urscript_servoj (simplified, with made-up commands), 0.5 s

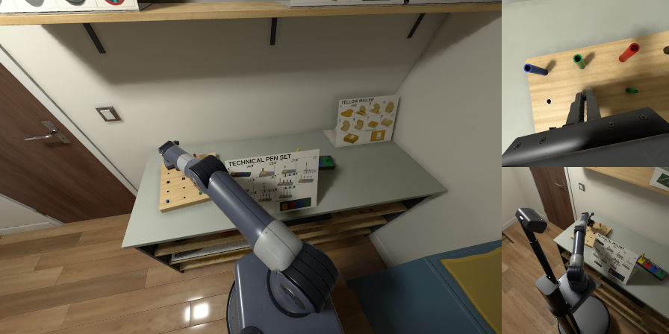R joints -37 84 20 -10 56 26, 683 426 878, 36 8 -93, 25 -97 1, 8. Torso joints 576. Base. Head -9 49. Camera 18 143 1598, 64 -11 -76, -16 -99 0
servoj([-0.6421, 1.4677, 0.3497, -0.1755, 0.9827, 0.4613])
rq_move(237)
set_torso([0.576])
set_base([0.000, 0.000, 0.0000])
set_head([-0.1643, 0.8608])

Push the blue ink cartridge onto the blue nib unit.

servoj([-0.6423, 1.4329, 0.3618, -0.1731, 1.0054, 0.4572])
rq_move(255)
set_base([0.000, 0.000, 0.0001])
